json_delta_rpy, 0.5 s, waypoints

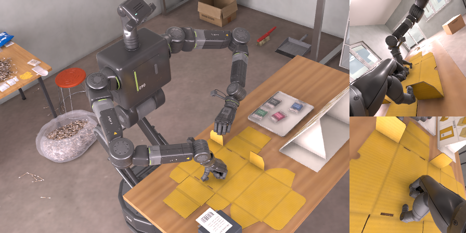R 499 -62 -8, -6 -26 -97, 25 93 -26, 11, tips 16 16 107, 20 42 63, 6 43 74, -10 40 66, -21 39 60. L 405 88 70, 15 -46 -87, -27 83 -49, 8, tips 17 -20 106, 21 -42 63, 6 -43 75, -10 -40 66, -22 -39 60. Base. Camera 1310 -857 1381, -59 46 -66, 69 71 -11

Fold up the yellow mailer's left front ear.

{"right": {"position": {"x": -2.2, "y": -0.9, "z": -11.4}, "rotation": {"roll": 0.1, "pitch": 0.5, "yaw": 0.2}, "grip": 0.11, "thumb": {"thumb_x": 0.9, "thumb_y": 0.8, "thumb_z": -0.3}, "index": {"index_x": 0.7, "index_y": -0.1, "index_z": 0.3}, "middle": {"middle_x": -0.2, "middle_y": 0.4, "middle_z": -0.1}, "ring": {"ring_x": -0.3, "ring_y": -0.3, "ring_z": 0.7}, "little": {"little_x": 0.6, "little_y": -0.1, "little_z": -0.6}}, "left": {"position": {"x": 0.2, "y": -31.1, "z": -29.5}, "rotation": {"roll": 12.4, "pitch": 4.5, "yaw": 0.3}, "grip": 0.11, "thumb": {"thumb_x": -0.3, "thumb_y": 2.4, "thumb_z": 0.5}, "index": {"index_x": 0.0, "index_y": 0.8, "index_z": 0.6}, "middle": {"middle_x": 0.0, "middle_y": 0.0, "middle_z": 0.1}, "ring": {"ring_x": -0.6, "ring_y": 0.0, "ring_z": 0.1}, "little": {"little_x": 1.0, "little_y": 0.0, "little_z": -0.4}}, "base": {"forward": 0.0, "left": 0.1, "turn_left": 0.0}}
